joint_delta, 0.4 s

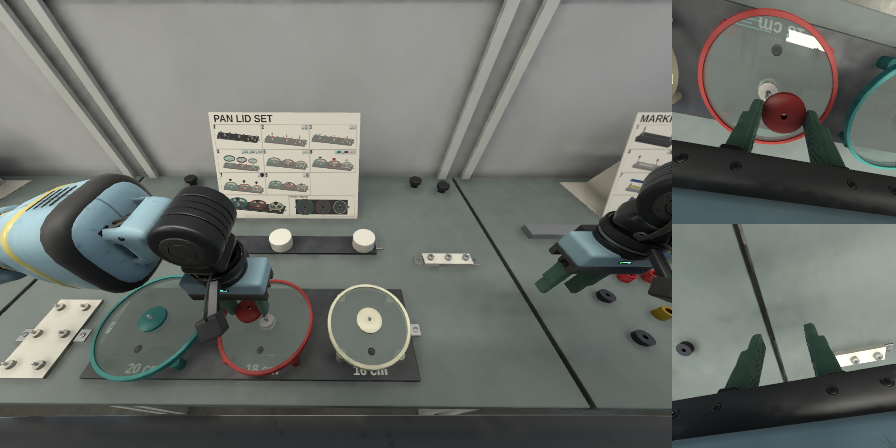R joints 107 83 -80 122 -89 94 -140, 382 -406 126, 0 0 -100, 1 100 0, 44. L joints 106 44 -83 133 87 -95 88, 352 156 104, 0 0 -100, 1 100 0, 46. Torso joints 433. Base. Head 0 46. Camera 180 0 495, 70 0 -72, 0 -100 0

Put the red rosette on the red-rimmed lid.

R500501500500500499499500 L485458488490476506532490 B500500500
